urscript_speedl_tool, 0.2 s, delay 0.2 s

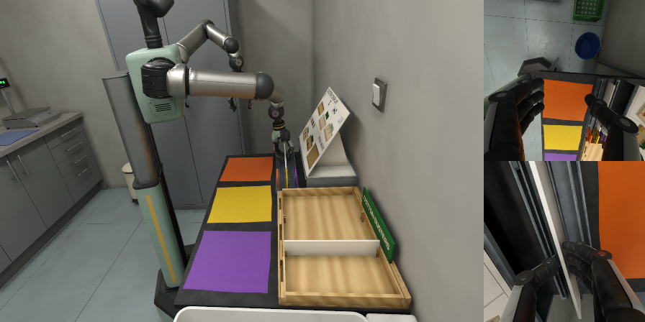R 150 622 1237, 14 99 -3, -95 14 28, 1, tips 0 -10 145, 23 5 145, 0 9 147, -23 13 147. L -46 411 1452, 0 100 0, 99 0 -11, 65, tips 0 42 145, 23 -40 147, 0 -40 147, -23 -40 147. Base. Camera 682, -5 45 89, 99 11 0

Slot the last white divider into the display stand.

speedl(in_tool([0.002, -0.013, -0.124, 0.00, 0.00, 0.00]), a=5) # right
rq_move(255) # right
set_thumb([0.000, 0.000, 0.000]) # right
set_index([0.000, 0.000, 0.000]) # right
set_middle([0.000, 0.000, 0.000]) # right
set_ring([0.000, 0.000, 0.000]) # right
speedl(in_tool([0.000, 0.000, 0.000, 0.00, 0.00, 0.00]), a=5) # left
rq_move(125) # left
set_thumb([0.000, 0.000, 0.000]) # left
set_index([0.000, 0.000, 0.000]) # left
set_middle([0.000, 0.000, 0.000]) # left
set_ring([0.000, 0.000, 0.000]) # left
set_base([0.000, 0.000, 0.00])
